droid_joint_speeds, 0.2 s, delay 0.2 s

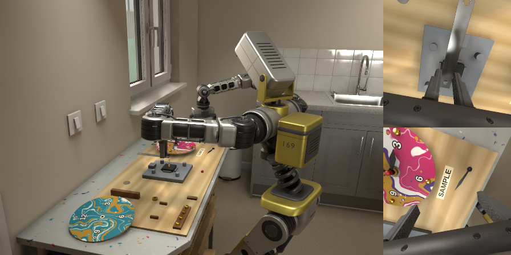R joints 111 28 -116 85 -69 77 -96, 500 -139 138, -1 0 -100, -56 -83 0, 110. L joints 94 42 -95 97 -87 88 79, 466 185 107, 0 0 -100, 42 -91 0, 22. Torso joints 378. Base. Camera -477 1103 651, 62 -73 -30, -76 -65 1

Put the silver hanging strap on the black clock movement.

[0.00, 0.00, 0.00, 0.00, 0.00, 0.00, 0.00, 0.00, 0.00, 0.00, 0.00, 0.00, 0.00, 0.00, 0.00, 0.82, 0.000, 0.000, 0.000, 0.00]
